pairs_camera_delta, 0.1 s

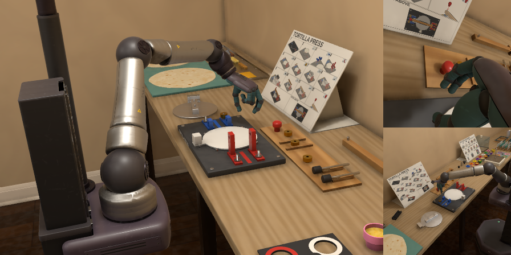R 192 -66 1667, 6 92 39, 96 5 -29, 38, tips 15 20 124, 24 73 126, 6 73 125, -10 40 66, -21 39 59. Base. Camera 682, -7 -92 -39

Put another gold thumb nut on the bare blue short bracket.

position x=+59 y=+16 z=-47 rotation rx=-0.7 ry=-8.3 rz=-3.4 thumb thumb_x=+0 thumb_y=+0 thumb_z=+0 index index_x=+0 index_y=+0 index_z=+0 middle middle_x=+0 middle_y=+0 middle_z=+0 ring ring_x=+0 ring_y=+0 ring_z=+0 little little_x=+0 little_y=+0 little_z=+0 | base forward=+0 left=+0 turn_left=+0.0
